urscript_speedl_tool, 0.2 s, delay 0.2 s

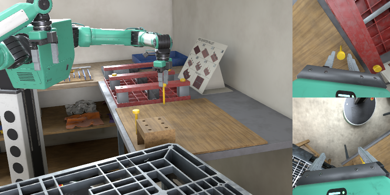R -370 240 1244, 0 100 0, 29 0 96, 110. L 67 455 1709, -1 100 1, 52 0 85, 41. Base. Camera 576, -1 29 96, 100 4 0

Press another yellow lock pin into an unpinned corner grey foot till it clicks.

speedl(in_tool([0.000, 0.000, 0.000, 0.00, 0.00, 0.00]), a=5) # right
rq_move(0) # right
speedl(in_tool([0.001, 0.001, -0.001, -0.02, -0.03, 0.00]), a=5) # left
rq_move(254) # left
set_base([0.000, 0.000, 0.00])
